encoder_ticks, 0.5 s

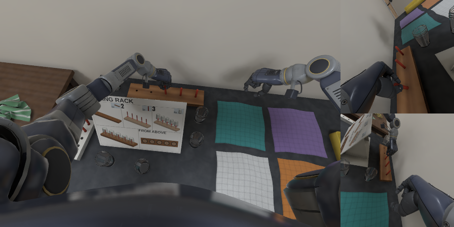R joints 72 69 -91 83 97 -60 -52, 494 -301 252, 0 -1 -100, 57 82 0, 14, tips 15 26 124, 15 68 126, 6 44 74, -10 40 66, -21 39 59. L joints 19 52 -71 36 95 -52 -78, 589 84 95, 3 -4 -100, -28 96 -5, 0, tips 17 -38 124, 16 -56 125, 7 -44 68, -10 -41 61, -22 -40 55. Torso joints 761. Base. Head 6 64. Camera 96 5 800, 43 4 -90, 10 -99 0
2864,2833,1008,2992,3153,1361,1459,14,15,26,124,15,68,126,6,44,74,-10,40,66,-21,39,59,2266,2642,1236,2453,3126,1454,1158,0,17,-38,124,16,-56,125,7,-44,68,-10,-41,61,-22,-40,55,761,0,0,2048,2114,2778

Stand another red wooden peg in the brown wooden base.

2865,2833,1008,2992,3153,1361,1459,14,15,26,125,15,67,126,6,44,74,-10,40,66,-22,39,59,2268,2641,1235,2456,3124,1455,1159,7,15,-31,124,15,-63,125,7,-44,69,-10,-41,61,-21,-40,55,761,0,0,2048,2114,2777
